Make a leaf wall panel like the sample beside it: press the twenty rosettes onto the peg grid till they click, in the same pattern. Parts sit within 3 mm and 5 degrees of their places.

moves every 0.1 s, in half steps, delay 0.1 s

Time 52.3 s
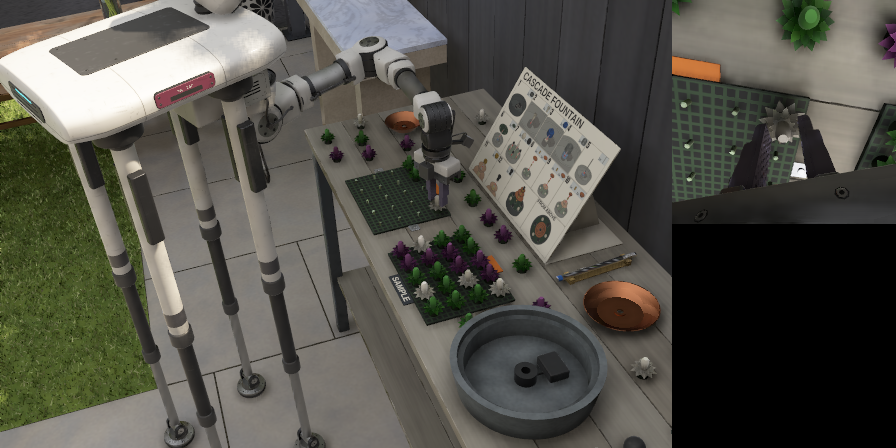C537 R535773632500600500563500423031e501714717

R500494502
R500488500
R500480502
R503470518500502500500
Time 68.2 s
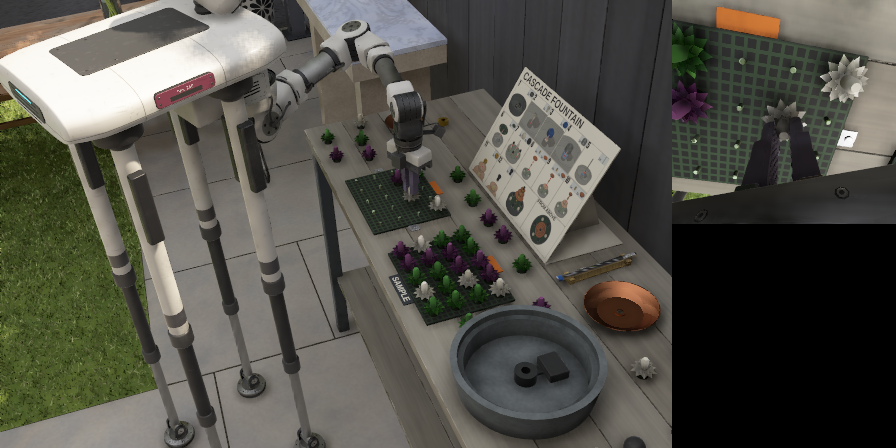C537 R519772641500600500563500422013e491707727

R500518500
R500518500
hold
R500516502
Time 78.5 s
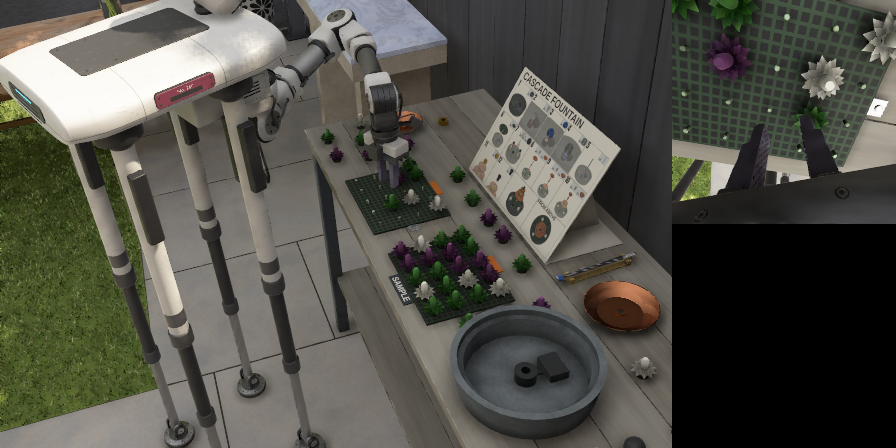C537 R505766651501600500566499425031e477701738

R481500605
R481500607
R483500607502498500500
R483500607502496500500
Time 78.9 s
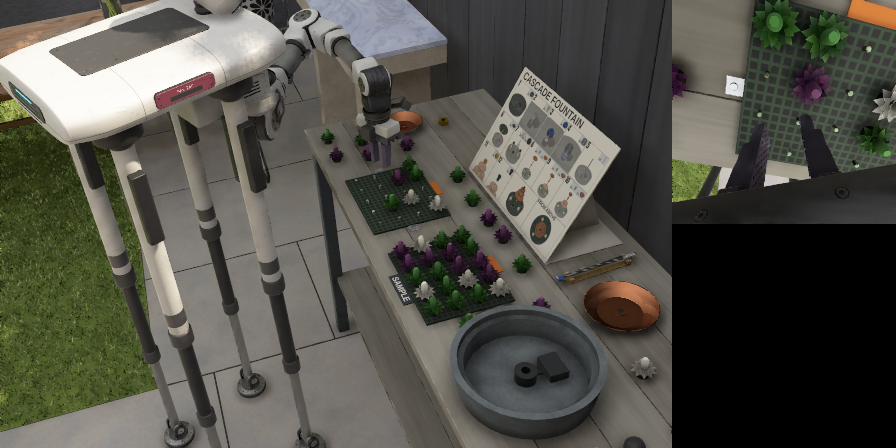C537 R501766674501600500567499426031e452705751

R483500607
R483500607500496500500
R481500609
R481500607
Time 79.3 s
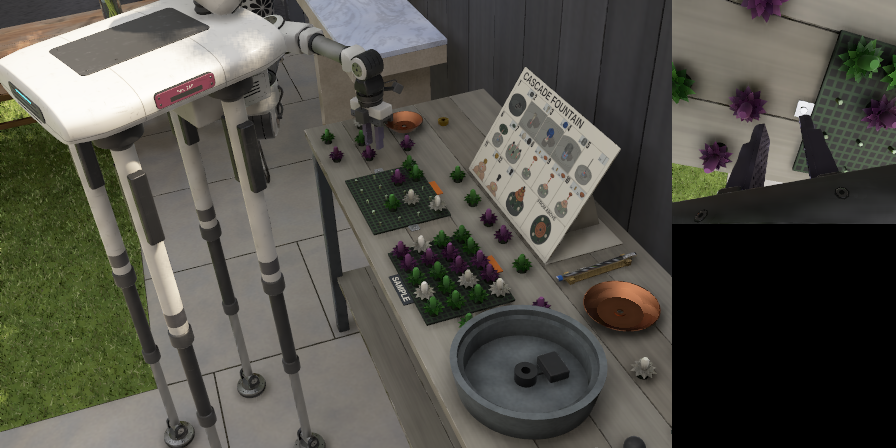C537 R497766697500600500569499428031e427710755

R483500607502498500500
R483500607502496500500
R483500607
R481500607500496500500
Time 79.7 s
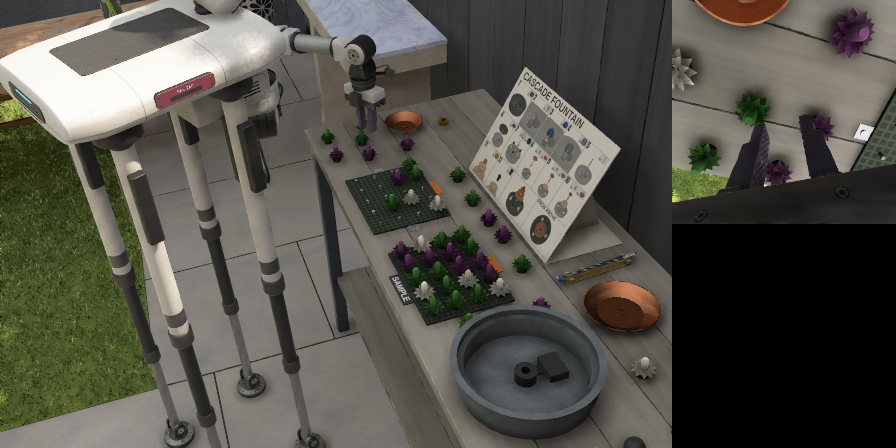C537 R494765719500600500570500429031e409713754

R483502607
R484508601502496500500
R487514589
R491528561502498500500
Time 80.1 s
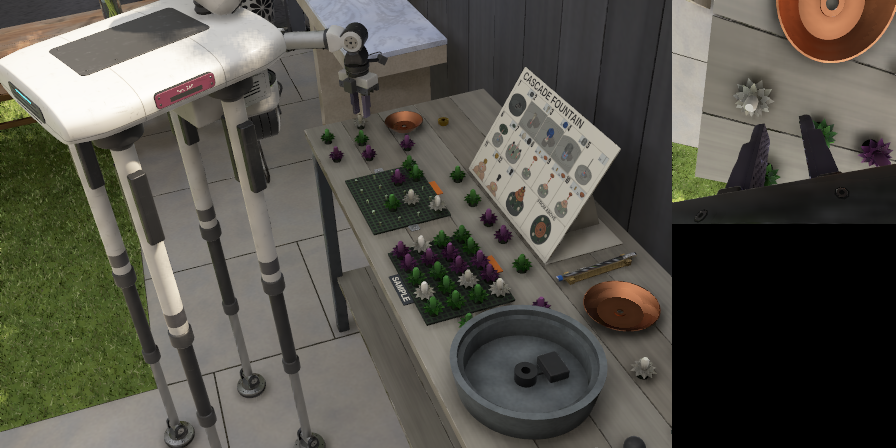C537 R490767740500600500572500431031e400716752

R495538534
R497536512
R500524504
hold
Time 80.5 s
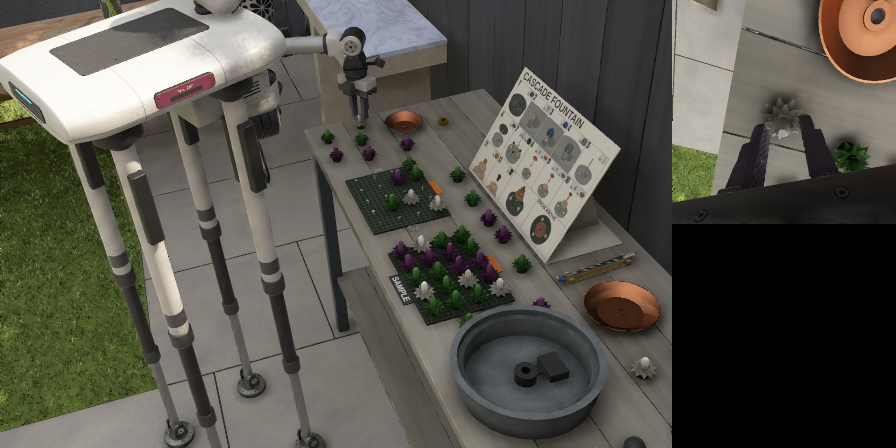C537 R489774745500600500572500431031e398720752

hold
R500500498
hold
hold
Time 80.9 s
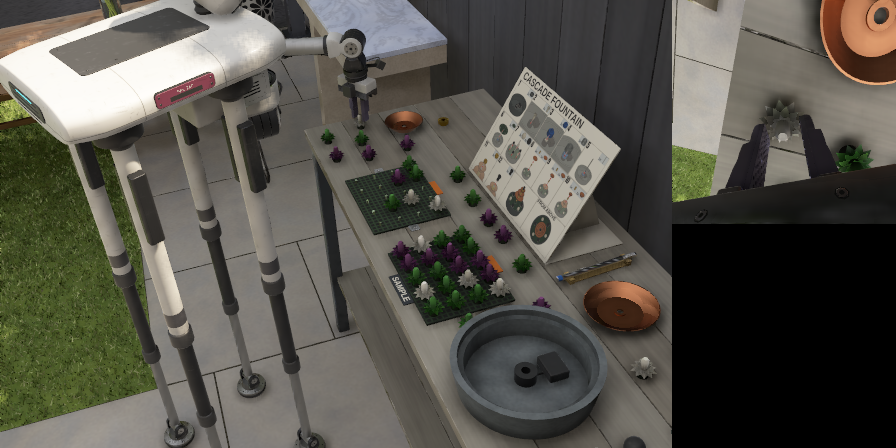C537 R489774745500600500572500431031e398720752

hold
R500500500500500500470
hold
hold
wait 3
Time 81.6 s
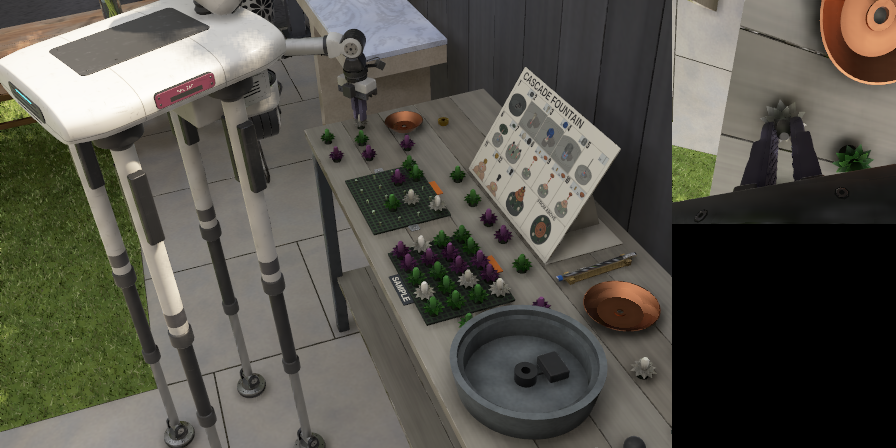C537 R489774745500600500572500431013e398720752

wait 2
R500494500
R500486500
R500470500
R502450498
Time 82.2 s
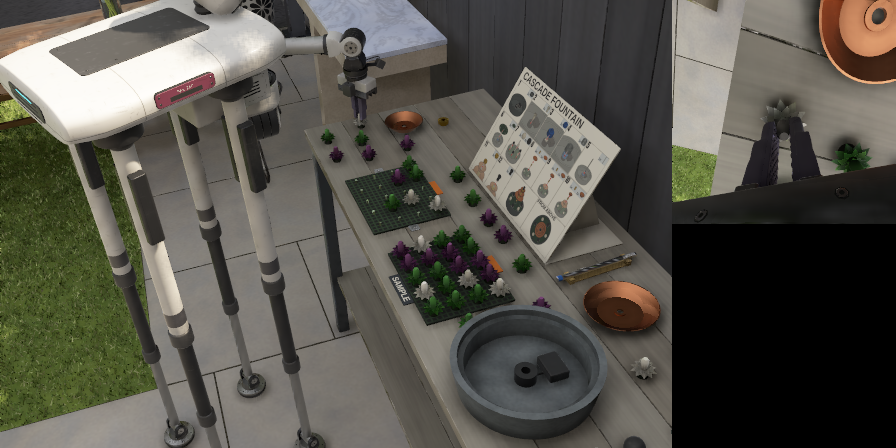C537 R489772745500600500572500431012e398718752

R508438481500502500500
R516438451500504500500
R525454422
R530478404500504502500
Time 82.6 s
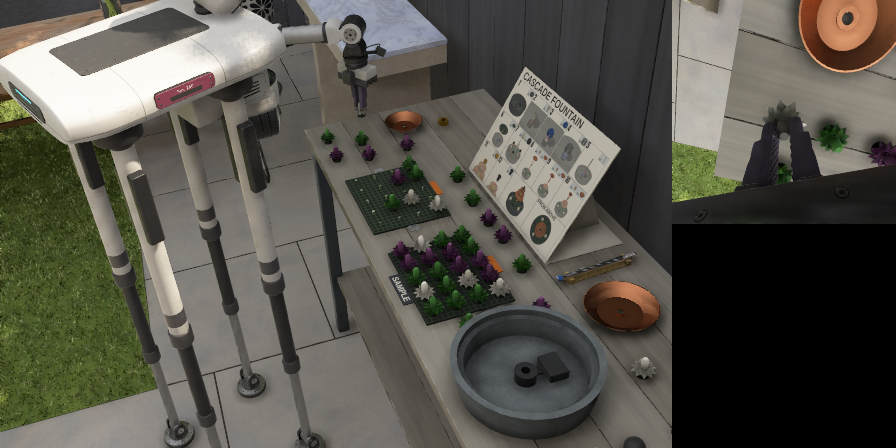C537 R492760738500600501571500430012e403711752

R531494396
R527500394498502500500
R523500394498502500500
R519500393498504500500
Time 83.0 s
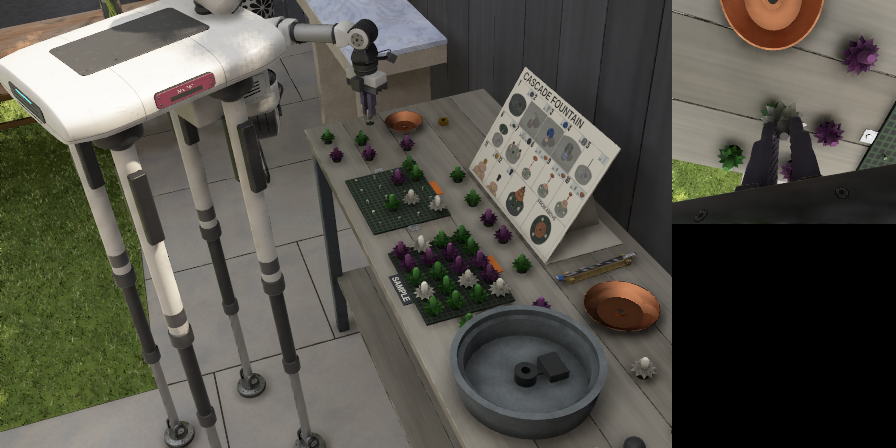C537 R498758716500600501570501428012e418707754

R517500393
R513500391498504500500
R507500390
R505500392500504500500
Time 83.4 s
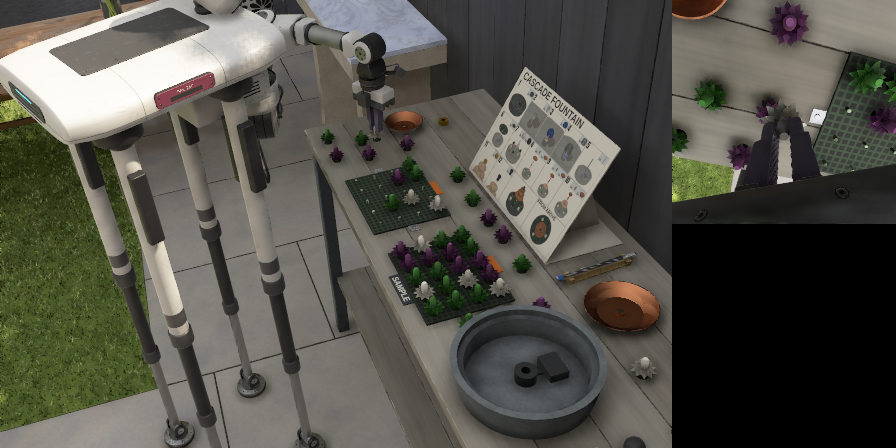C537 R501758693500600500568500427012e436702753

R501500392
R499500392498504500500
R495500391
R493500393498502500500
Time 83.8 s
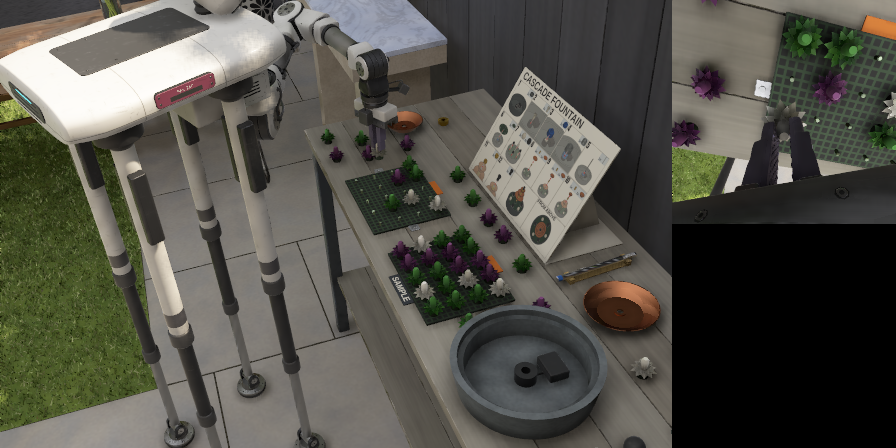C537 R501758670500600500566500425012e457696747

R489502393500504500500
R485500392e610496437
R483504396e608514433
R482514406498504502500e594514430
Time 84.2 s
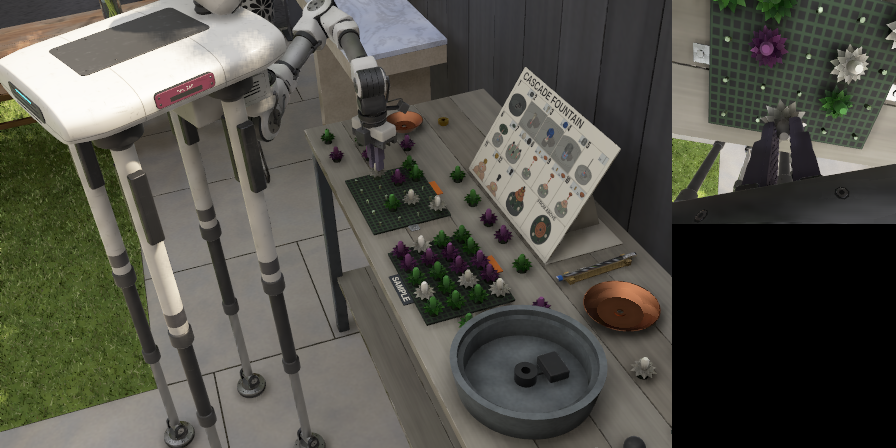C537 R498758647500600501565500424012e480694733

R484530428
R490542457
R495542484
R498530496
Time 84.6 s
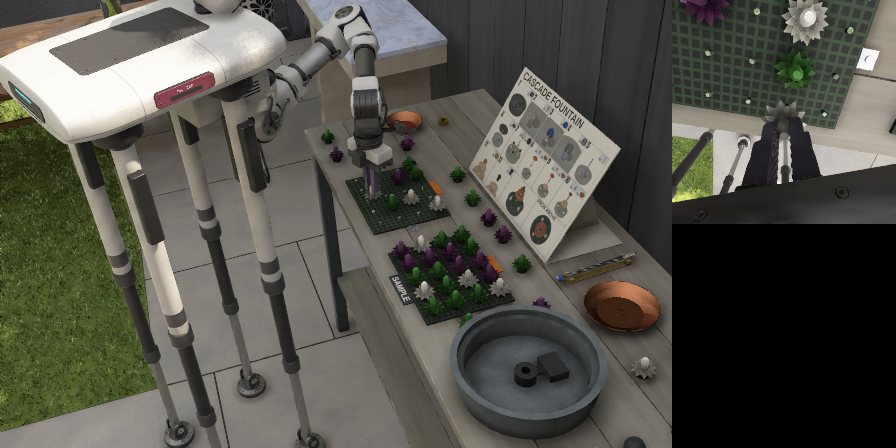C537 R496765634500600500563501423012e490696724

R500516500
R500506500500502498500
hold
R500500500500500500500
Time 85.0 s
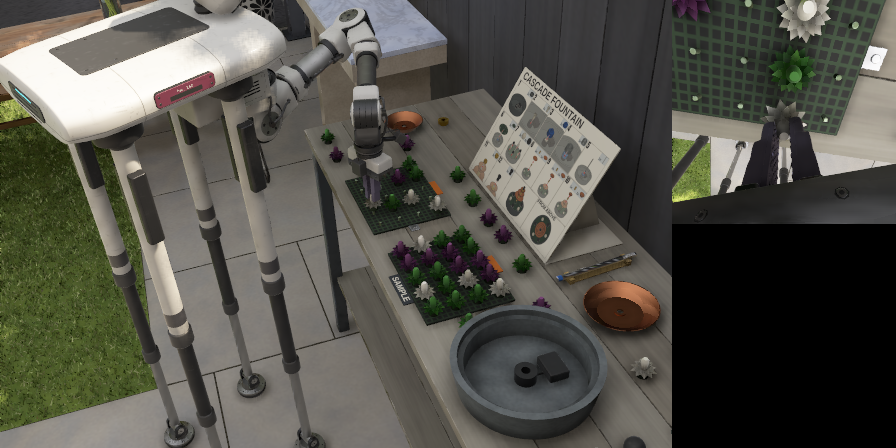C537 R495768634500600500563500422012e491697724

hold
R500502500
R500508500
R500514500
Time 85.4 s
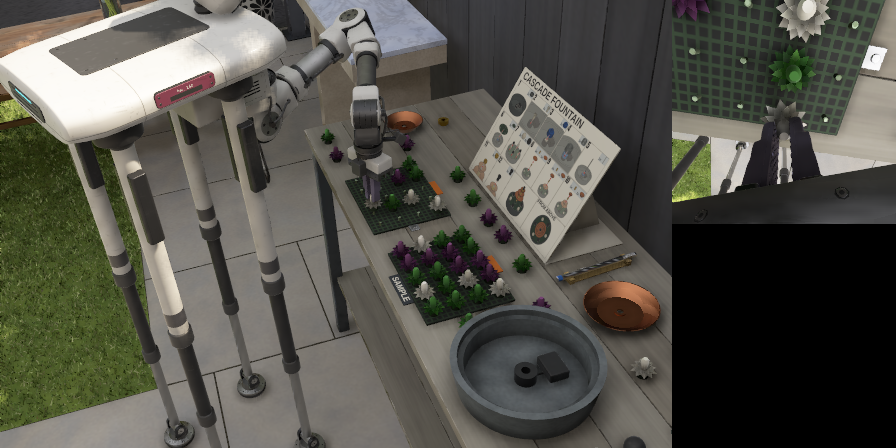C537 R496769634500600500563500422012e491697724

R500520500
R500524500
R500524500
R500518500
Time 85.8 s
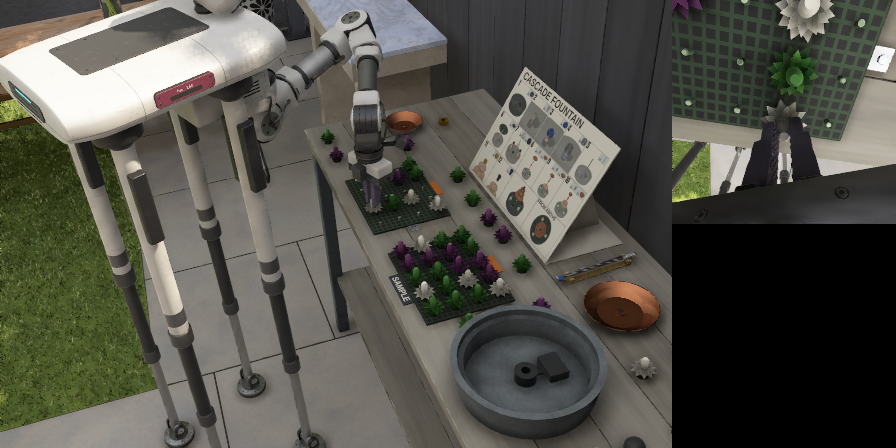C537 R495773634500600500563500422013e492699723

hold
R502516502
hold
hold
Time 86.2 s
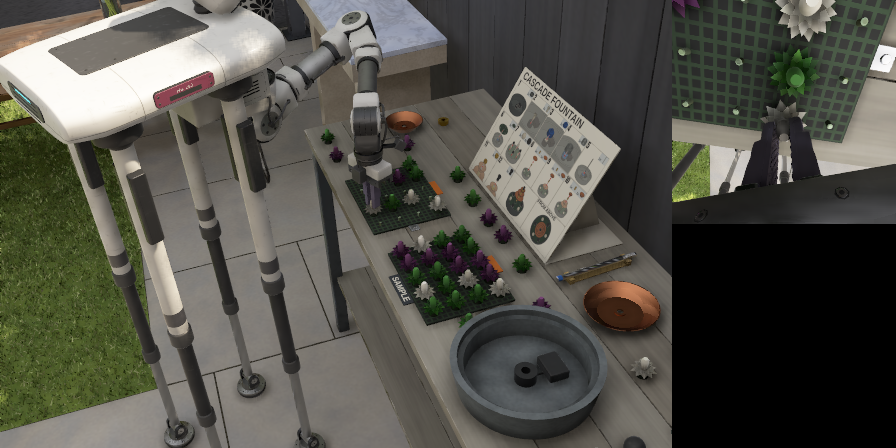C537 R495773634500600500563500422013e492699724

R502508500500500500526
R502502500
hold
R502498500
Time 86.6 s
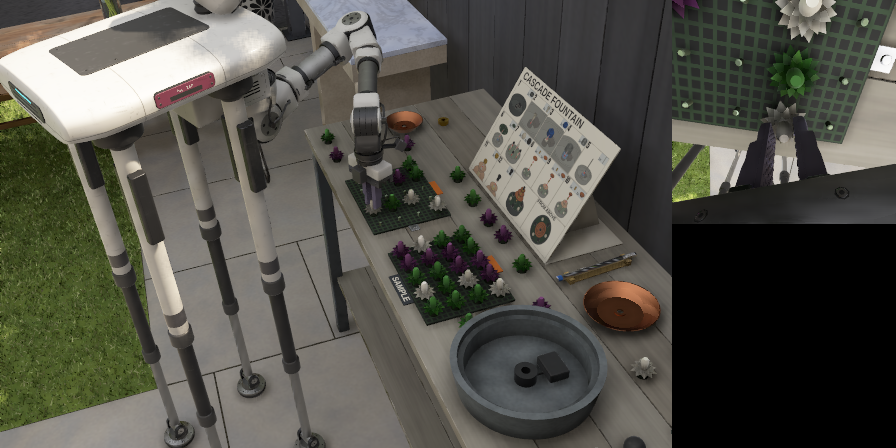C537 R496774634500600500563500422034e492699723

R500496500
R500494500
R500488500
R500476500
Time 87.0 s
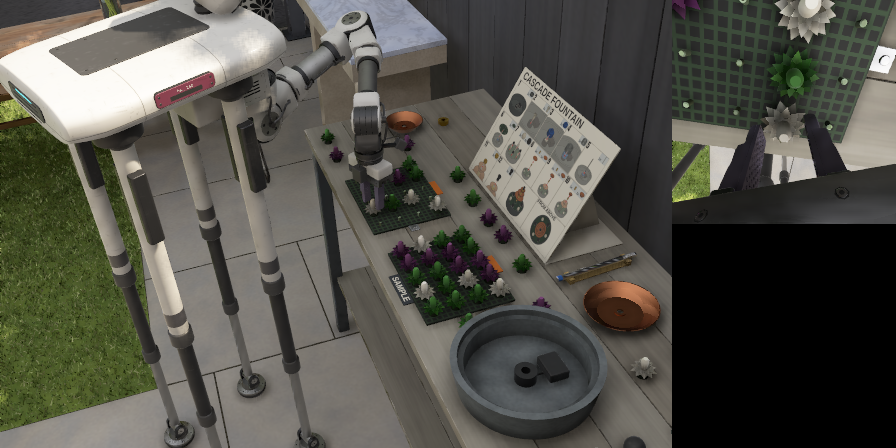C537 R496772634500600500563500422039e492698724

R502454502500492500500
R505434506502484500500
R518420522502480500500
R533418539500480500500e461496537
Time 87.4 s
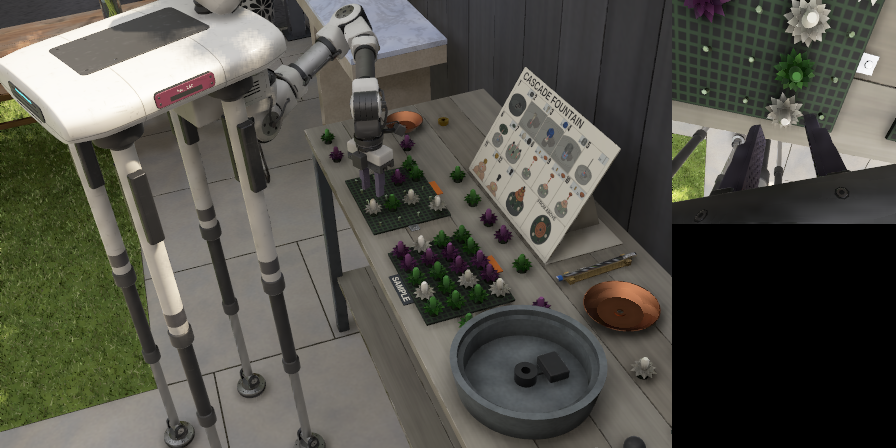C537 R497759636500600501570500429039e487692726

R551444564500480500500e462534551
R565476582500480500500
R573494590500480500500
R573498590500480500500
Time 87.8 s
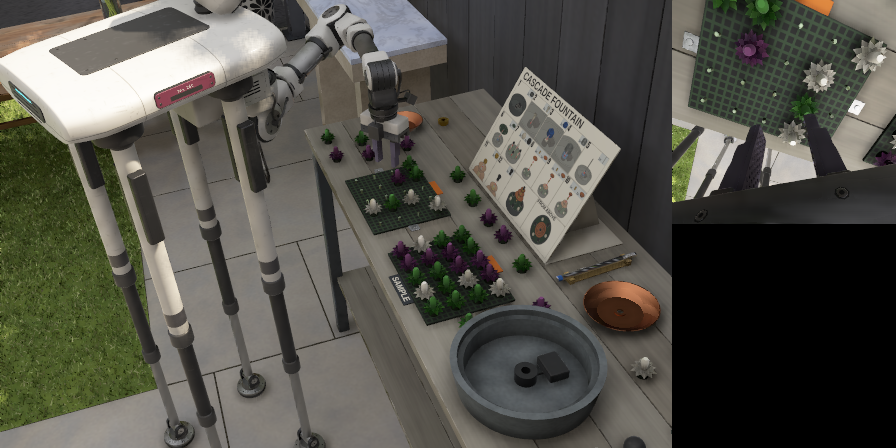C537 R510751651500600500580500440039e478698737

R573502590500480500500e456502528
R575502590502480500500e460496525
R575500590502480498500e470500518
R573500590500480498500
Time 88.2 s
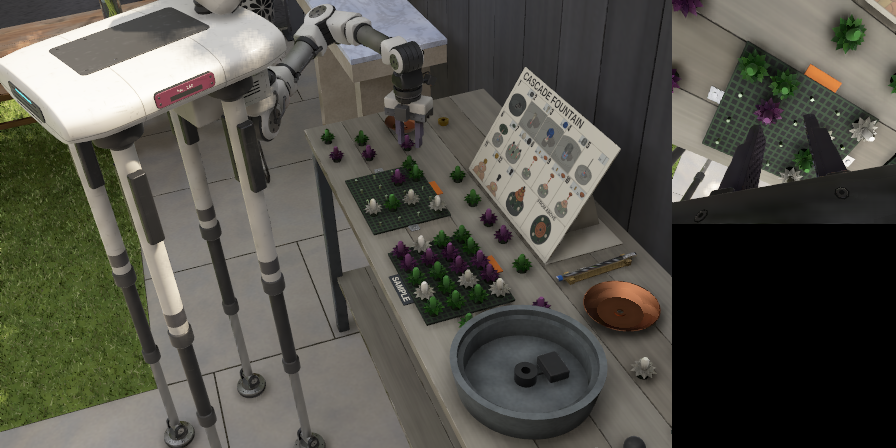C537 R525751670500600500588500452039e469699742

R569502588500480500500
R565502582502480500500
R557500567502482498500
R544500552500486498500
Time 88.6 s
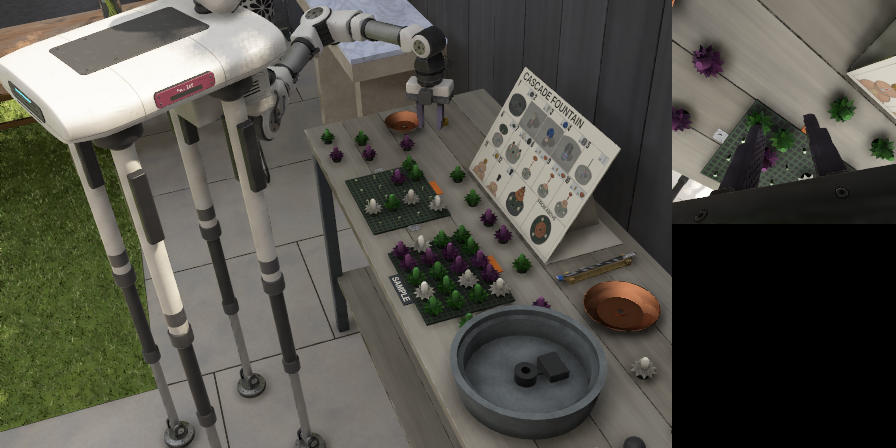C537 R539751687500600500594500465039e468701744

R529500535
R518502522502498500500
hold
R502500502
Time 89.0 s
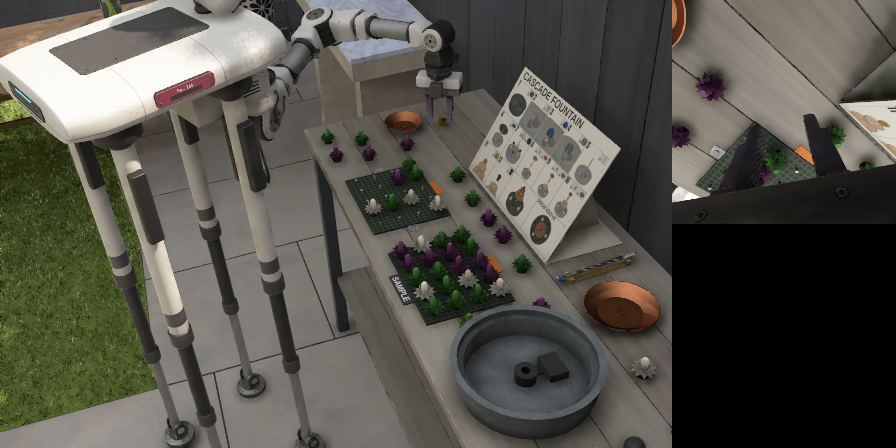C537 R543751693500600500595500468039e468702743

hold
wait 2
B499498500
B497495501
B495490502
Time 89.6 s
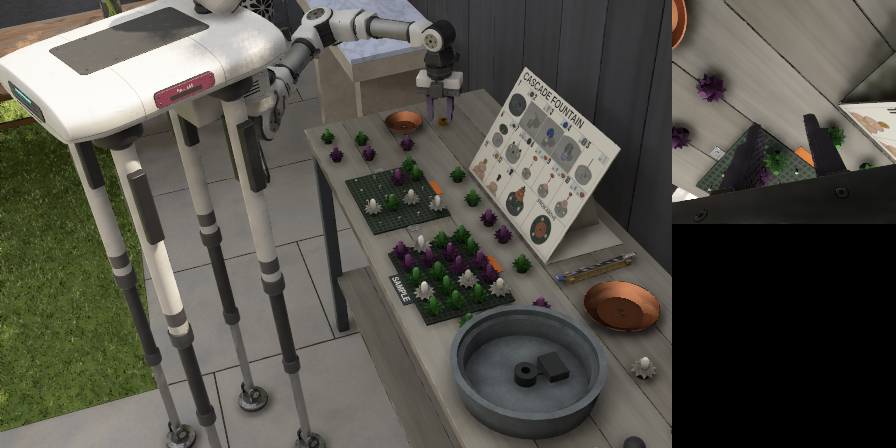C537 R543751692500600500595500468039e468701743

B493486503
B491482503
B490479503
B488475504
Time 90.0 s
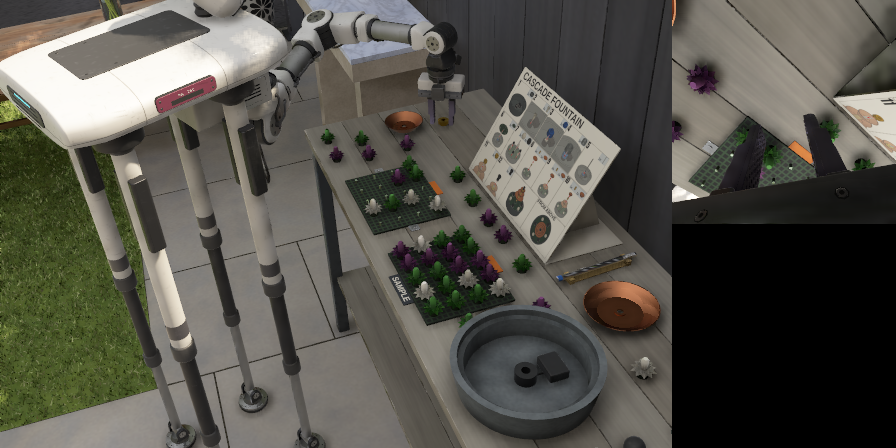C537 R544751687500600500595500469039e469701736

B487471505
B485468506
B484466506
B483463506
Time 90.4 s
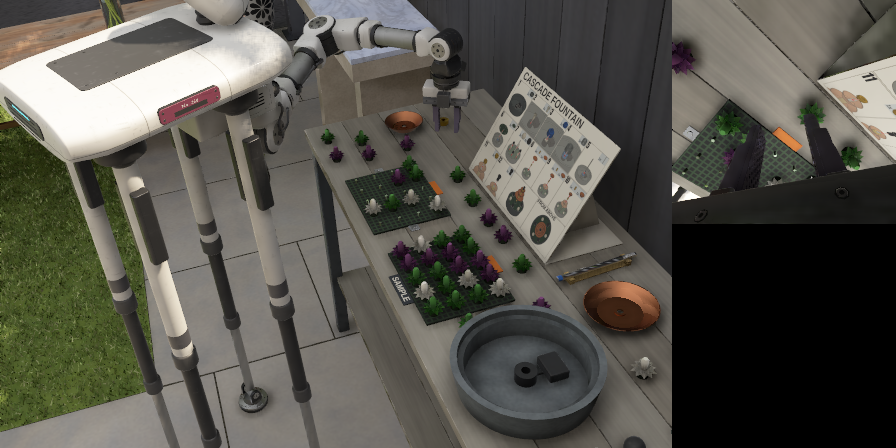C537 R547751676500600500595500470039e471701723

B482461507
B480458508
B479457508
B479456507
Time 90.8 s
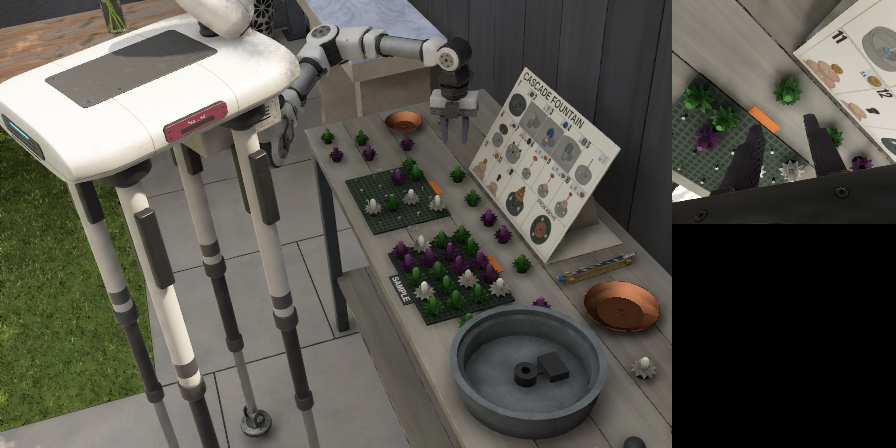C537 R550751661500600500596500472039e473701706

B479455507
B479454508
B479454508
B479454508
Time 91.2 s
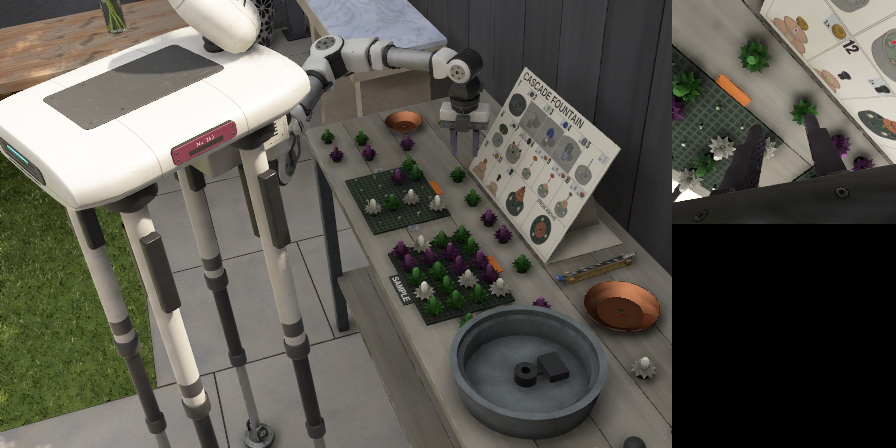C537 R555751644500600500597500474039e477701688

B479455508
B479456508
B480458507
B481459507
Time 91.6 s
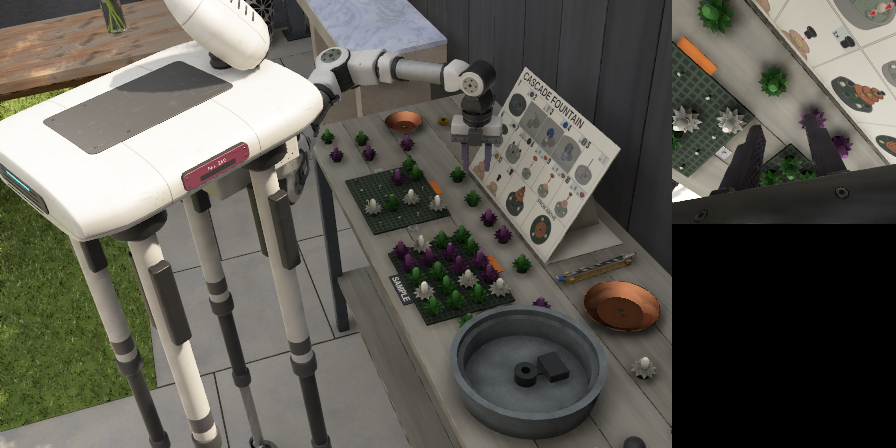C537 R559751628500600500597500477039e481701670

B482461507
B483463507
B484466506
B485469505
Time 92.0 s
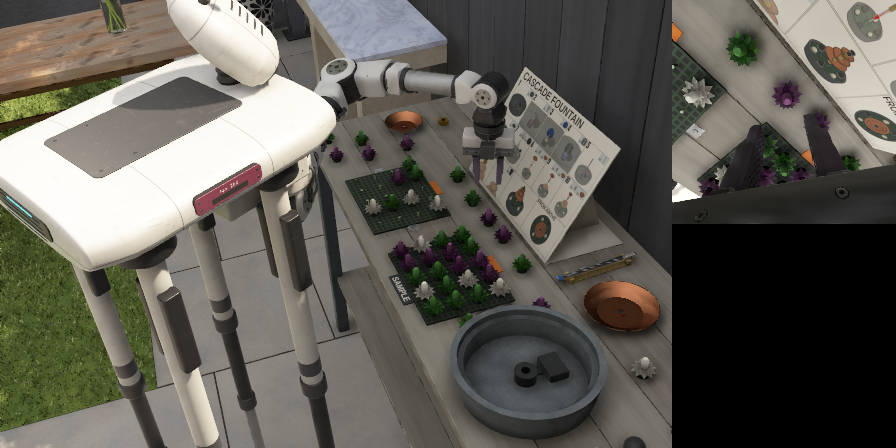C537 R564751614500600500598500479039e484701655

B486472505
B488475504
B490479504
B492483503
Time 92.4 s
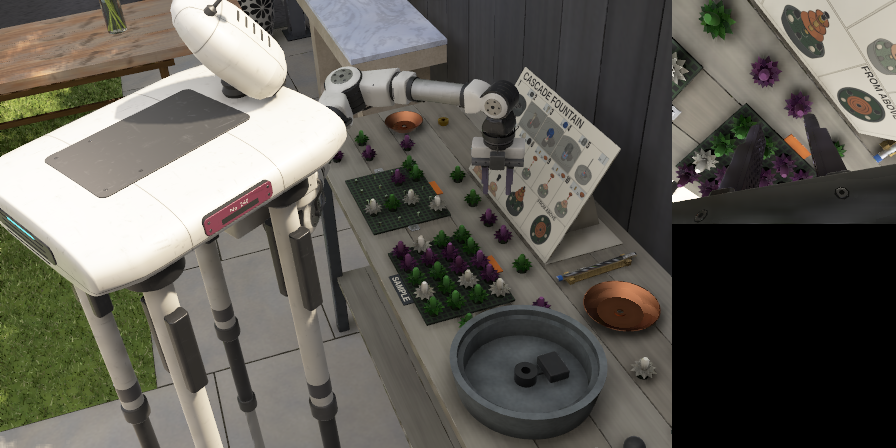C537 R567751604500600500598500480039e486701645

R500500502 B494487502
B496491501
B498495501
hold
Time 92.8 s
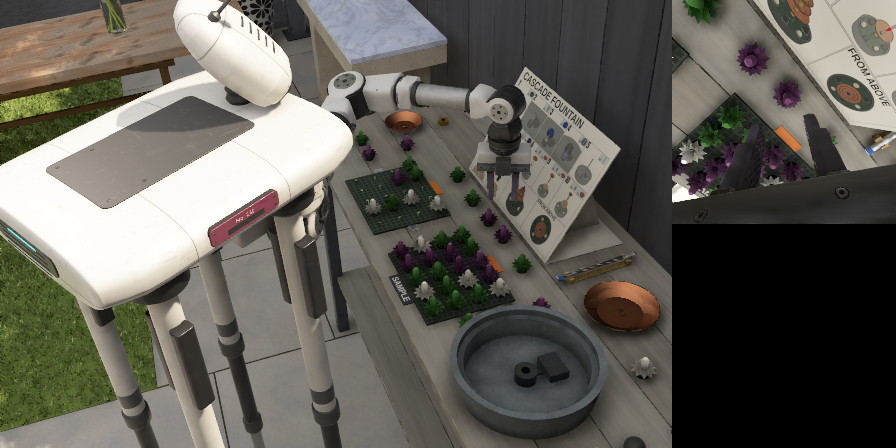C537 R568751600500600500598500481039e488701641

hold
hold
hold
R500508500500500500492
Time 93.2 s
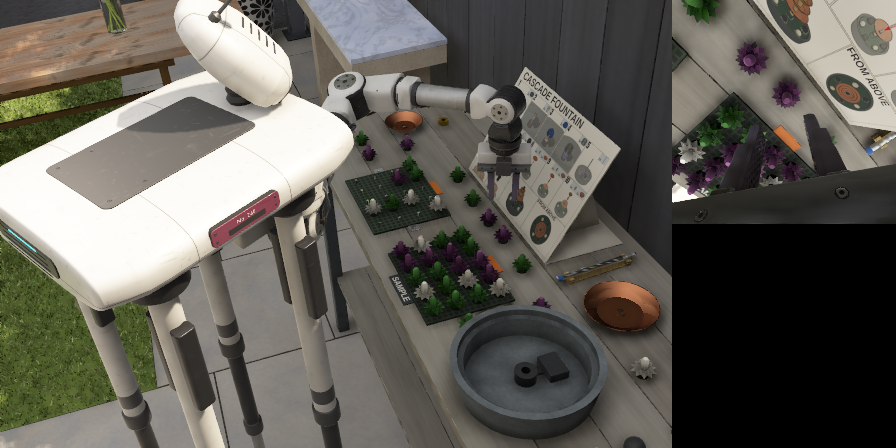C537 R568751600500600500598500481039e487701641

R502518500
R502534498
R504550498
R504564498
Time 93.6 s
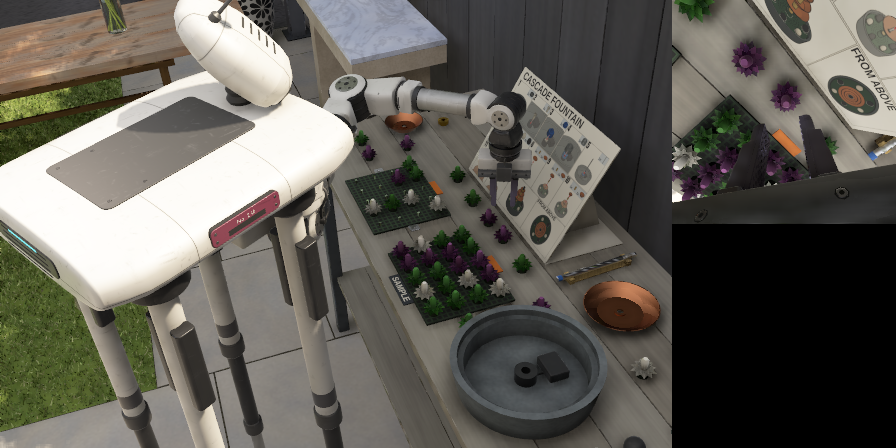C537 R569758600500600500598500481031e488705641

R504570498
R502564498
R500550500
R500532500
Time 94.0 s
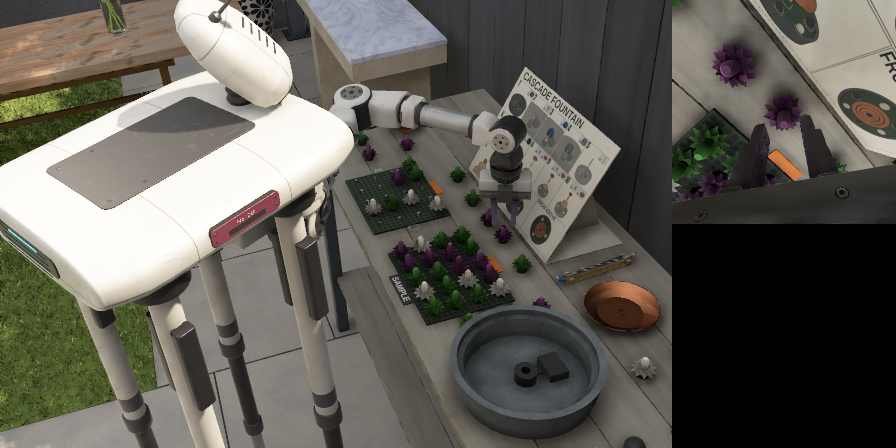C537 R570771600500600500598500481031e489711642

R500520500
hold
R500504500
hold
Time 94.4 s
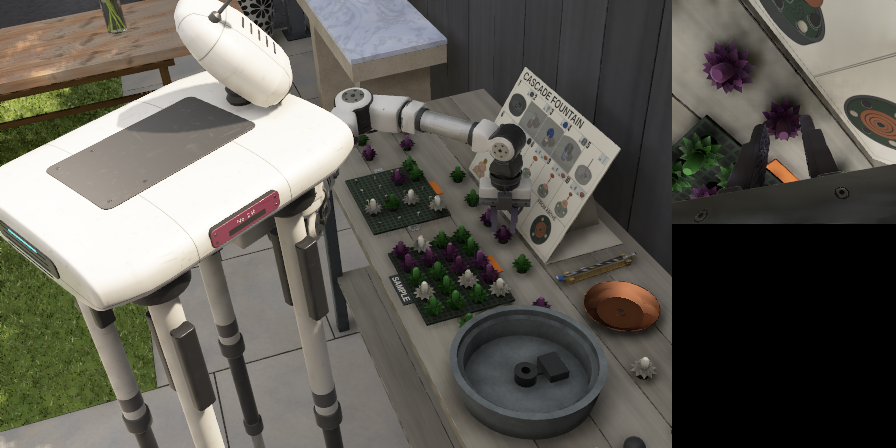C537 R570774600500600500598500481031e489712642

R500500500
R500500500500500500470
hold
hold
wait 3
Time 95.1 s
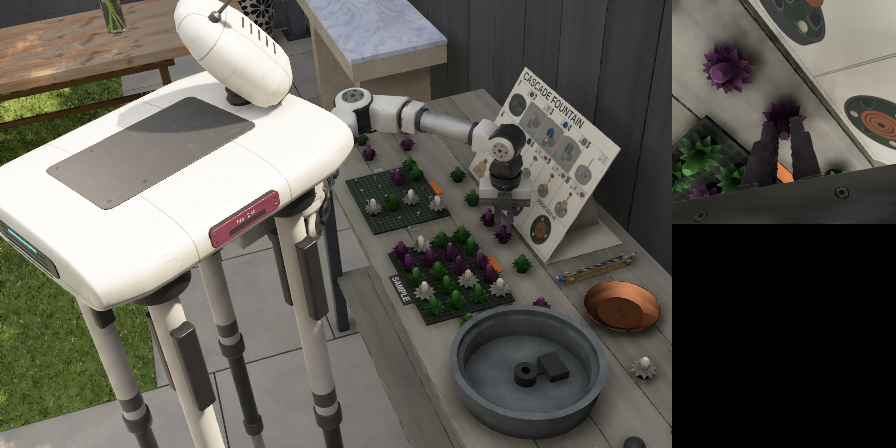C537 R570774600500600500598500481012e489712642

R500498500
R500490500
R500478500
R498456502500498500500
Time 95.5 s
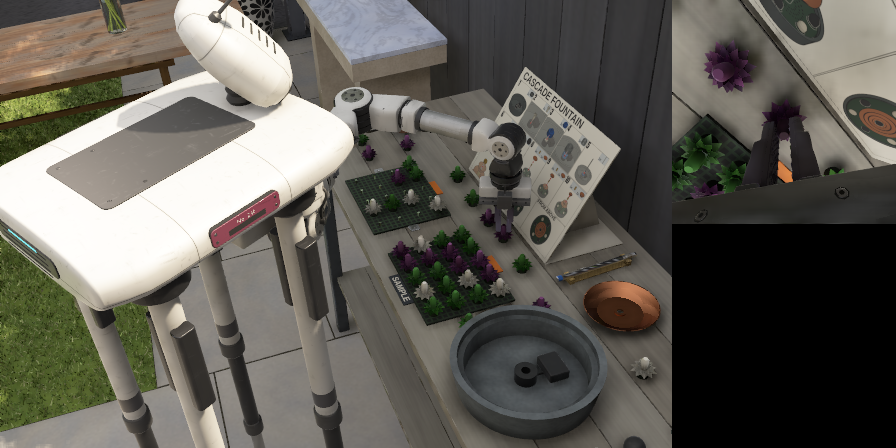C537 R570772600500600500598500481012e489711642

R493440509500494500500
R477436534500492500500
R457446559500492500500
R441468577500494500500
